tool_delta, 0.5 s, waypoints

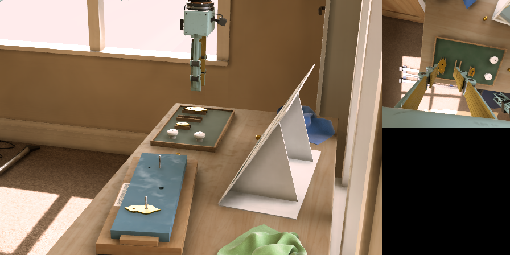R 28 575 1881, -1 100 -2, -21 -2 -98, 56. Base. Camera 705, 0 37 93, 100 -1 0

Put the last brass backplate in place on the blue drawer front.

R499481574503501502500 B500500500
